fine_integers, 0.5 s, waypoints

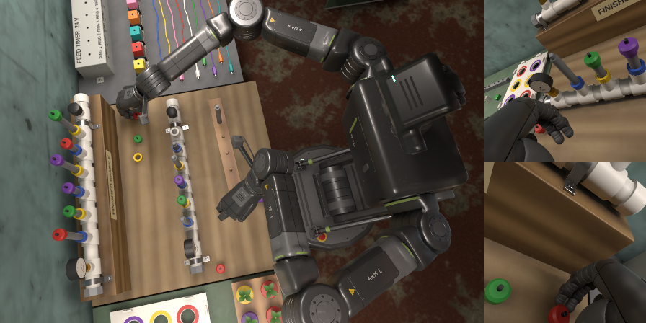R 715 -300 22, 0 0 -100, 96 -26 0, 22, tips 15 28 124, 24 65 125, 6 64 125, -10 40 66, -22 39 59. L 456 60 112, 0 0 -100, -86 -50 0, 40, tips 15 -19 124, 24 -74 125, 6 -75 126, -10 -40 66, -21 -39 59. Base. Camera 464 193 991, -6 -27 -96, -98 19 0
71543,-29977,2207,-24944,-19038,-27,2175,1544,2770,12432,2366,6453,12543,600,6437,12520,-1005,4033,6639,-2162,3917,5941,45614,6026,11202,27197,-15656,-8,4012,1497,-1932,12435,2385,-7435,12535,619,-7453,12564,-978,-3990,6615,-2094,-3941,5929,0,0,0

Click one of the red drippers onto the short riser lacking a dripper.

71330,-29707,3850,-24850,-19132,-21,351,1730,4775,11835,2265,5451,12252,553,5474,12132,-1005,4034,6340,-2063,3917,5642,45628,6012,11194,27193,-15653,-10,4029,1502,-1915,12484,2384,-7466,12535,616,-7460,12561,-983,-3996,6663,-2068,-3936,5929,16,-6,1
